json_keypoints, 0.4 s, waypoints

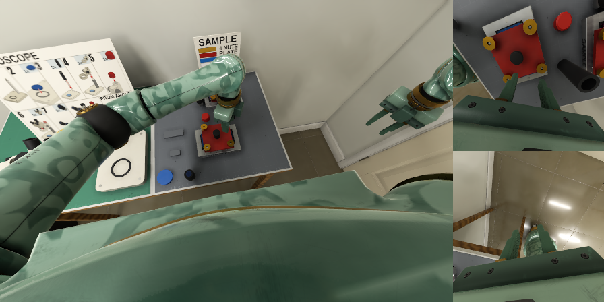R 301 -553 139, 1 0 -100, -87 -49 -1, 37. L 427 -77 106, 0 -1 -100, 85 -53 0, 42. Base. Camera 122 -12 575, 39 -8 -92, -19 -98 0
{"right": {"points": [299.4, -553.0, 258.7, 325.9, -539.3, 139.0, 276.3, -567.0, 138.4]}, "left": {"points": [427.7, -75.7, 225.7, 453.4, -93.8, 105.8, 401.1, -60.7, 105.6]}, "base": [0.0, 0.0, 0.000]}

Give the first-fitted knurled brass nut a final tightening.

{"right": {"points": [299.4, -552.9, 258.3, 326.0, -539.3, 138.7, 276.4, -566.9, 138.0]}, "left": {"points": [407.9, -77.3, 226.1, 438.5, -78.9, 106.0, 376.5, -77.8, 106.2]}, "base": [0.0, -0.1, 0.000]}
